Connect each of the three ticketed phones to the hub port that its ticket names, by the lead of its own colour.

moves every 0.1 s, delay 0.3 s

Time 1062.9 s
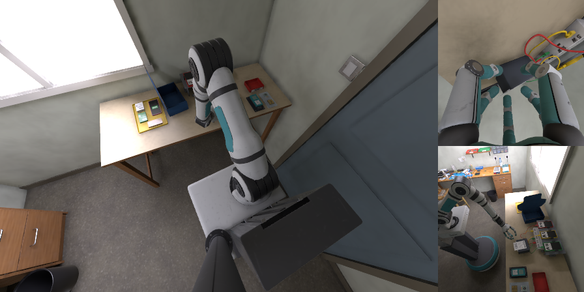C562 R494691420523560576520420557067t500457646i542488648m519533647r468530647l458492650e496557342

R474486492490481503500t500501500m502500500r503501500l501499499
R475488496491483503500i499500500l501499500
R475487499491484502500r502500500l501499500
R477485501490484501500i498500500l501499500
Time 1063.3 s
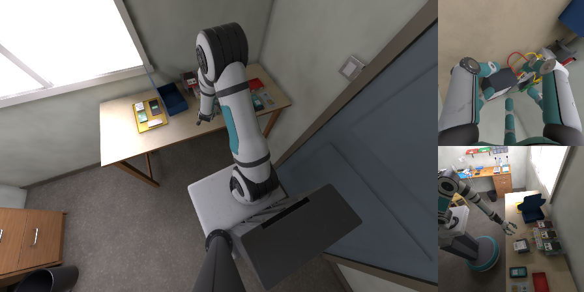C562 R484684417500569572507428569073t500455646i543487647m523536646r471535647l457489647e501548336

R480485502490486499500
R483486501490488498500r501500500
R483488501490490499500m501500500r501500500l500499500
R484491501489491499500t500501501
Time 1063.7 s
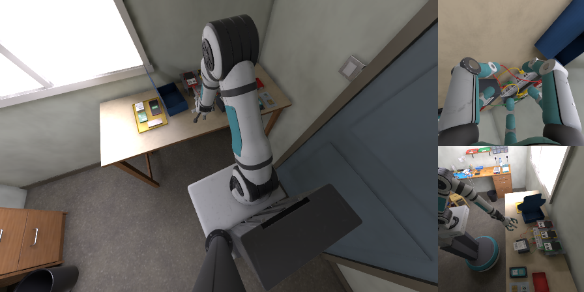C562 R472679416482580558489440579072t500456646i542487647m524535646r473535647l458488647e506543330

R481494504487493498500m501499500r501500500l501499500
R477495508487494497500
R472495512487494496500
R470494514487493496500
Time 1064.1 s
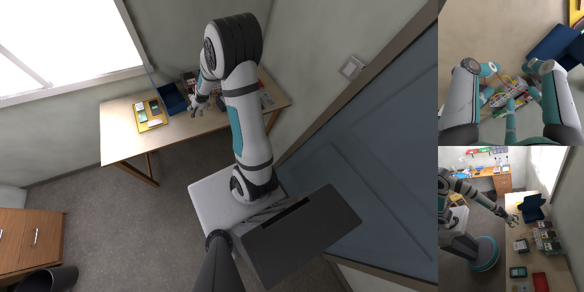C562 R464675417478588541476454586071t500457647i542487647m525535646r474535647l459487647e506543331

R470494515488493496500
R472494515490494495500
R474497515491494494500
R476500514492494494500
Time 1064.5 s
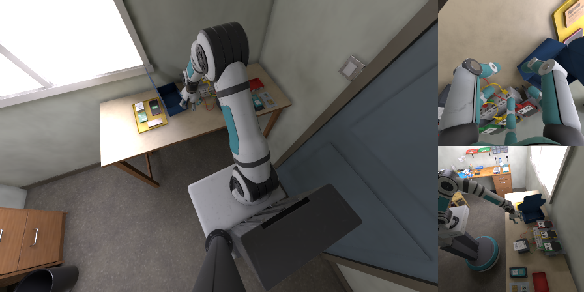C562 R451673422481596521465473590071t500457647i542487647m526535646r474535647l459487647e500550337

R479504513493495494500
R481506511494496494500
R483507508496497494500
R485508506497497495500
